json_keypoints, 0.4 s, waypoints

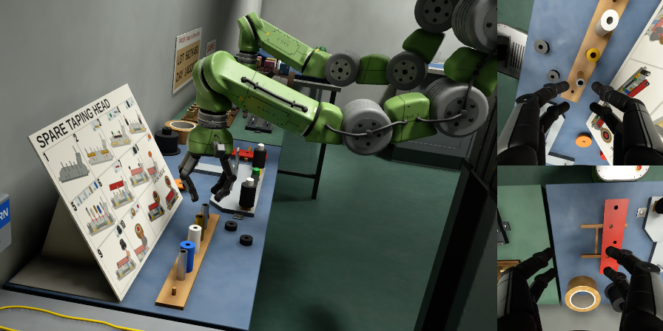R 570 -352 130, -1 0 -100, 0 100 0, 77, tips 18 -46 147, 18 47 147, -18 46 147, -18 -46 147. L 567 221 87, 0 -1 -100, 92 38 0, 33, tips 19 24 147, 18 -24 147, -18 -24 147, -18 24 147. Base. Camera 416 1180 525, 7 -93 -35, -98 -12 13
{"right": {"points": [570.8, -351.5, 249.7, 570.2, -400.0, 129.8, 570.2, -303.4, 129.7], "thumb": [18.4, -46.0, 146.8], "index": [18.4, 46.6, 146.5], "middle": [-18.4, 46.1, 146.9], "ring": [-18.4, -46.3, 146.7]}, "left": {"points": [567.6, 221.5, 206.8, 591.7, 230.9, 86.7, 542.9, 210.8, 87.0], "thumb": [18.7, 24.4, 146.7], "index": [18.4, -24.4, 146.5], "middle": [-18.4, -24.4, 146.6], "ring": [-18.4, 24.0, 146.8]}, "base": [0.0, 0.0, 0.000]}

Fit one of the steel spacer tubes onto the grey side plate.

{"right": {"points": [572.0, -351.5, 248.9, 571.3, -399.8, 128.9, 571.3, -303.3, 128.9], "thumb": [18.4, -46.1, 146.7], "index": [18.4, 46.7, 146.4], "middle": [-18.4, 46.5, 146.9], "ring": [-18.4, -46.2, 147.1]}, "left": {"points": [568.5, 220.0, 196.7, 588.1, 228.5, 76.7, 548.3, 212.0, 76.7], "thumb": [18.7, 19.4, 146.7], "index": [18.4, -19.4, 146.5], "middle": [-18.4, -19.4, 146.6], "ring": [-18.4, 19.0, 146.8]}, "base": [0.1, -0.3, 0.000]}
